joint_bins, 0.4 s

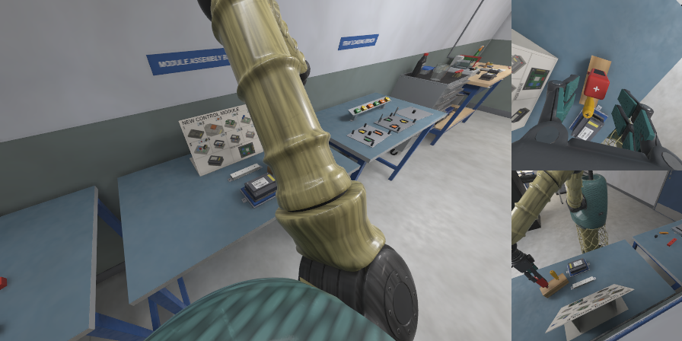R joints 134 7 -61 95 43 -61 6, 576 -732 1107, 1 0 -100, -99 -13 -1, 68. Torso joints 659. Base. Head -43 42. Camera 111 -58 1514, 54 -51 -67, -68 -73 0

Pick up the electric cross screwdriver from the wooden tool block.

123 129 130 129 133 132 126 155 128 128 128 128 128 128
